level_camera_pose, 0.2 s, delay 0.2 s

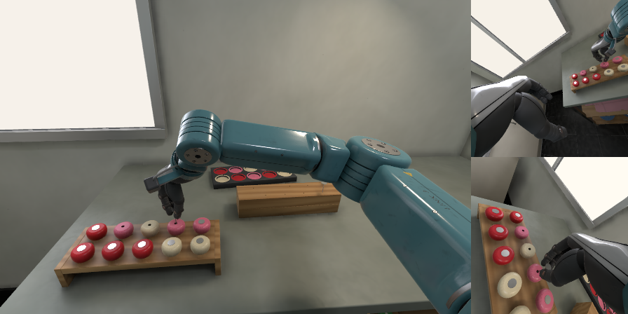R -134 311 399, 0 100 0, -64 0 77, 5, tips 16 36 123, 24 56 125, 7 56 125. L -258 89 88, 0 100 0, 55 0 -83, 66, tips 15 -7 124, 21 -87 126, 4 -87 125. Base. Head -34 24. Camera 416, 0 41 91, 100 0 0
R467578350500600500436500577005t500500500i500500500m500500500 L435522272500600500555500417066t500500500i500500500m500500500 B500500500 E500500

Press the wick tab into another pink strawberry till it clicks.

R466583349t500499501i500501500m500501500 Lt499500500
